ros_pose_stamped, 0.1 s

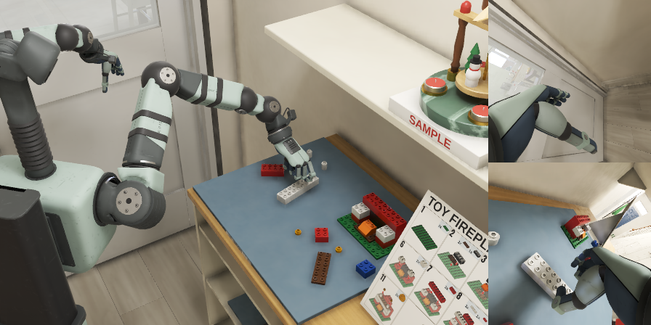R 409 -504 63, 0 -2 -100, -54 -84 2, 27, tips 13 12 91, 13 66 91, 5 37 63, -8 34 56. L 516 59 234, 0 0 -100, -100 0 0, 81, tips 13 10 103, 18 -89 104, 3 -89 105, -11 -90 102. Base. Camera -806 -761 1063, 75 25 -61, 28 -96 -5
right_pose: {position: {x: 0.4091, y: -0.5040, z: 0.0629}, orientation: {x: 0.959, y: -0.283, z: 0.001, w: 0.008}}
right_gripper: {position: 0.0268}
right_thumb: {thumb_x: 0.0130, thumb_y: 0.0121, thumb_z: 0.0908}
right_index: {index_x: 0.0132, index_y: 0.0665, index_z: 0.0908}
right_middle: {middle_x: 0.0051, middle_y: 0.0366, middle_z: 0.0626}
right_ring: {ring_x: -0.0084, ring_y: 0.0337, ring_z: 0.0559}
left_pose: {position: {x: 0.5158, y: 0.0593, z: 0.2341}, orientation: {x: 0.707, y: -0.707, z: -0.001, w: 0.000}}
left_gripper: {position: 0.0806}
left_thumb: {thumb_x: 0.0126, thumb_y: 0.0103, thumb_z: 0.1033}
left_index: {index_x: 0.0178, index_y: -0.0890, index_z: 0.1043}
left_middle: {middle_x: 0.0034, middle_y: -0.0895, middle_z: 0.1053}
left_ring: {ring_x: -0.0106, ring_y: -0.0901, ring_z: 0.1021}
base: {forward: 0.0000, left: 0.0000, turn_left: 0.000}

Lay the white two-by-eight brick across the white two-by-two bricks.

right_pose: {position: {x: 0.4102, y: -0.5048, z: 0.0630}, orientation: {x: 0.959, y: -0.283, z: 0.001, w: 0.009}}
right_gripper: {position: 0.0270}
right_thumb: {thumb_x: 0.0129, thumb_y: 0.0122, thumb_z: 0.0907}
right_index: {index_x: 0.0129, index_y: 0.0670, index_z: 0.0909}
right_middle: {middle_x: 0.0051, middle_y: 0.0366, middle_z: 0.0631}
right_ring: {ring_x: -0.0083, ring_y: 0.0337, ring_z: 0.0562}
left_pose: {position: {x: 0.5157, y: 0.0593, z: 0.2341}, orientation: {x: 0.707, y: -0.707, z: -0.001, w: 0.000}}
